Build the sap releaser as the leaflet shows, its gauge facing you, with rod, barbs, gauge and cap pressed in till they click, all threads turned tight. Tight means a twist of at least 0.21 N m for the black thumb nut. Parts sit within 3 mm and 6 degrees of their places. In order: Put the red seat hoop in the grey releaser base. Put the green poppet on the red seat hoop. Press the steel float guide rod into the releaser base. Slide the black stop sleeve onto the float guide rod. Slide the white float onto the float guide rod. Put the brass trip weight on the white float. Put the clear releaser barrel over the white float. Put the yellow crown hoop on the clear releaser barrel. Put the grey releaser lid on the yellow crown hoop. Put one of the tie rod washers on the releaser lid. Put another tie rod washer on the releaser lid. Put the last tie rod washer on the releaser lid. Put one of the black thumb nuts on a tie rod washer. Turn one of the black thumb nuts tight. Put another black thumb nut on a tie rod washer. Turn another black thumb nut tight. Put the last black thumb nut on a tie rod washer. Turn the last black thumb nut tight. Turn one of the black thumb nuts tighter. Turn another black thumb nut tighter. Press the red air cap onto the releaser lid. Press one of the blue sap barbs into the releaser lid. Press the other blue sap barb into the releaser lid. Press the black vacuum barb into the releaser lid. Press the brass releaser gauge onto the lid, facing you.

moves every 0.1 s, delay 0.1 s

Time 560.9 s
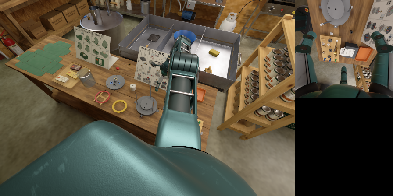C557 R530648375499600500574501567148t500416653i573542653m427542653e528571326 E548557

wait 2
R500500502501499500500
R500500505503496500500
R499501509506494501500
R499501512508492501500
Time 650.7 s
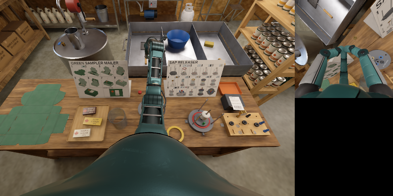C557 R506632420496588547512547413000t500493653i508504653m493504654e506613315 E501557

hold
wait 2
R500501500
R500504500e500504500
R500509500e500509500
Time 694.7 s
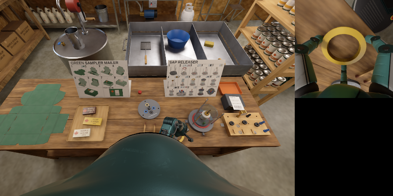C557 R548711313500600500401500483117t500433653i560534653m444532652e502648251 E501557

Rt500515501i476487500m523487499
Rt500518500i474486499m525486498
Rm525486498
Rm525486498
Rm525486498
Rm525486498
R500498500
R501489500
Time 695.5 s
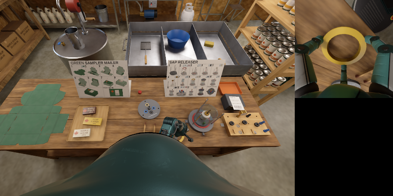C557 R548711313500600500401500483113t500435653i557533653m446531653e502648251 E501557

R502479501
R503467501500501500500
R505457502i474486499m526487498
R506448503i474486499m526487498
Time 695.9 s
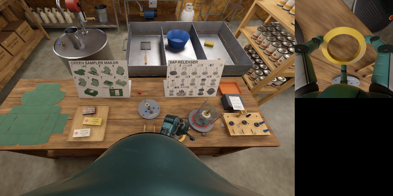C557 R549703313500600500401500484113t500435653i557533653m446531653e502648251 E501557

R507443504500501500500i474487499m526487498
R507444504i474487499m526487498
R506448504i474487499m526487498
R506456504i474487499m526487498
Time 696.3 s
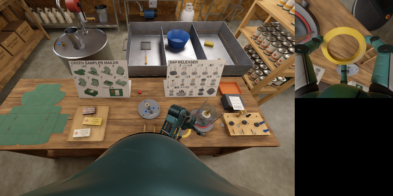C557 R552679315501600501401501485113t500435653i557533653m446531653e506647257 E501557

R508463504499501501500i474487499m526488498
R516471508499502501500i474487499m526488498
R525478513500502500500i474487499m526488498
R537484519500503500500i474487499m526488498
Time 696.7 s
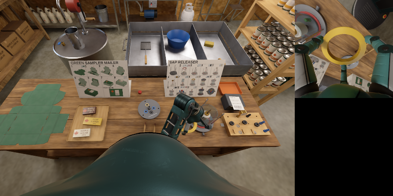C557 R556663317500600500401500486113t500435653i557533653m446531653e512644268 E501557

R545487523499504500500i474487499m526488498
R550489526500505500500i474487499m526488498
R551490527500505499500i474487499m526488498
R549494525500505499500i474487499m526488498
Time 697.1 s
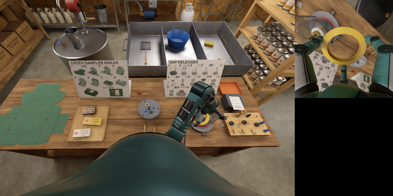C557 R574657326499600500400499492113t500435653i557533653m446531652e525637281 E501557

R544500522501504499500i474488499m526488498
R535508518501503499500i474488499m526488498
R525514514501502499500i474488499m526489498
R514521508i474488499m526489498
